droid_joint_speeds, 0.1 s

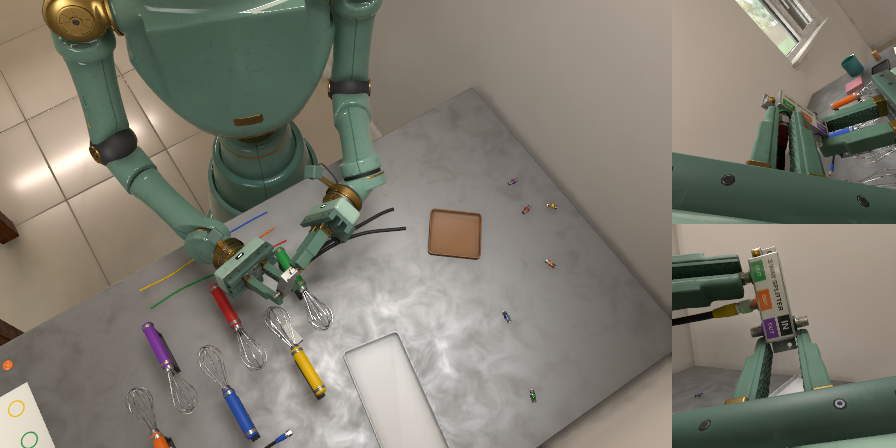R joints 18 10 -37 87 -5 20 2, 529 13 231, 72 62 31, 60 -78 17, 25. L joints 6 -3 -7 116 72 -49 -96, 503 52 294, 73 -68 7, -33 -44 -84, 12. Torso joints 404. Base. Camera 896 43 1337, -40 7 -92, 19 98 0

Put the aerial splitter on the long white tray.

[-0.01, 0.00, 0.00, 0.01, 0.00, 0.00, 0.00, 1.00, -0.01, 0.00, 0.00, 0.01, 0.00, 0.00, 0.00, 0.93, 0.000, 0.000, 0.000, 0.00]
